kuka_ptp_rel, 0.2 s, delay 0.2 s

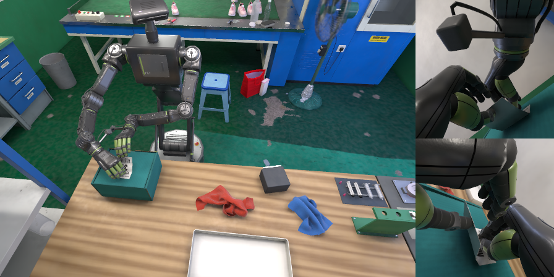R joints 64 19 -51 50 98 -49 -55, 680 -62 151, 22 35 -91, 47 78 42, 0, tips 14 47 122, 20 53 126, 4 50 124, -13 51 122, -28 53 109. L joints 53 -1 -77 76 -47 -80 81, 621 -64 207, 86 20 -47, -49 5 -87, 20, tips 15 -28 124, 21 -62 126, 4 -62 125, -12 -63 121, -28 -65 109. Torso joints 461. Base. Camera 1172 391 1045, -63 -5 -77, -7 100 0

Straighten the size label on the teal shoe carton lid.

R: PTP_REL {A1 -0.04, A2 0.11, A3 -0.04, A4 0.26, A5 -0.06, A6 0.05, A7 0.16}
L: PTP_REL {A1 0.08, A2 0.23, A3 0.25, A4 1.31, A5 0.21, A6 -0.57, A7 -0.98}
L: GRIP(7.9)
L: SET_thumb({thumb_x 0.2, thumb_y -0.9, thumb_z -0.5})
